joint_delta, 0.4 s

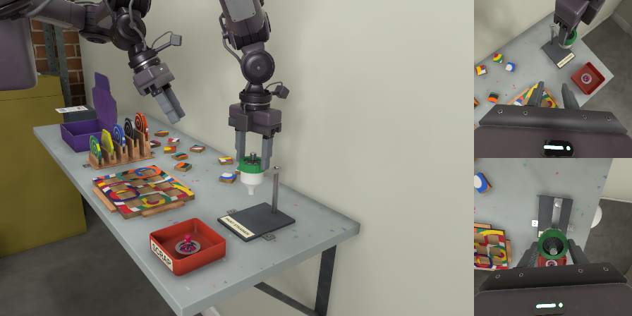R joints -66 146 40 93 -53 17 -47, 521 -245 167, 0 0 -100, 24 -97 0, 60. L joints 73 15 -77 114 -84 -36 -43, 412 -91 248, 37 -34 -86, -68 -74 0, 36. Torso joints 856. Camera 27 -866 474, 55 76 -36, 82 -58 3

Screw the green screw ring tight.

R500499499500500501729494 L499500499500501499499500 T501
